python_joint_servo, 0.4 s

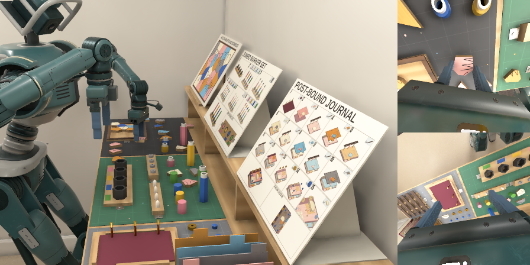R joints 110 81 -83 127 -71 109 -131, 311 -332 290, 1 0 -100, 0 100 0, 110. L joints 95 72 -118 126 -101 69 39, 331 291 51, -2 -3 -100, -27 -96 4, 45. Torso joints 392. Base. Camera 550 -1457 652, 2 95 -31, 100 -1 2
right.servo_j([1.928, 1.418, -1.453, 2.220, -1.240, 1.902, -2.281])
right.gripper.move(0.110)
left.servo_j([1.652, 1.259, -2.067, 2.199, -1.769, 1.203, 0.685])
left.gripper.move(0.045)
torso.move(0.392)
base.move(0.000, 0.000, 0.000)

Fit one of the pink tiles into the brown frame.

left.servo_j([1.661, 1.420, -2.074, 2.211, -1.756, 1.227, 0.220])
left.gripper.move(0.038)
